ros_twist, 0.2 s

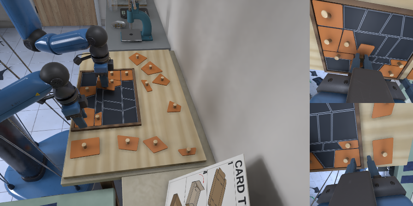R 305 -147 79, 13 2 -99, 10 -100 -1, 35. L 382 54 81, 0 1 -100, -5 -100 -1, 14. Base. Camera 473 -619 682, 14 66 -74, 99 -14 6

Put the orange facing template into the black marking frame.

right_twist: {linear: {x: 0.008, y: -0.214, z: -0.007}, angular: {x: 0.02, y: -0.11, z: 0.09}}
right_gripper: {position: 0.035}
left_twist: {linear: {x: 0.069, y: -0.231, z: -0.004}, angular: {x: -0.02, y: 0.00, z: 0.16}}
left_gripper: {position: 0.000}
cmd_vel: {linear: {x: 0.000, y: 0.000}, angular: {z: 0.00}}
